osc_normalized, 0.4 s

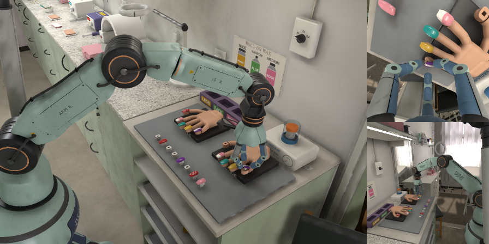R 601 -46 969, -1 -2 -100, 92 40 -2, 28, tips 0 -22 147, 19 11 146, -19 11 147. Base. Camera 287 -707 1619, 15 80 -58, 98 -18 -1

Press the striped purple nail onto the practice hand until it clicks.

[-0.012, -0.005, 0.014, 0.060, -0.133, 0.001, 0.60, 0.000, 0.000, 0.000, 0.000, 0.000, 0.000, 0.000, 0.000, 0.000, 0.000, 0.000, 0.000]
